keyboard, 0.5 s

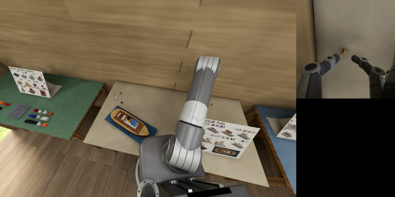R 454 851 619, -1 100 -8, -13 -8 -99, 31, tips 0 -28 176, 30 125 157, 0 26 178, -30 125 157. Base. Camera 926, 0 82 57, 100 0 0

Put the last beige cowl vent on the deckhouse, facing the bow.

> d1 f10 e1
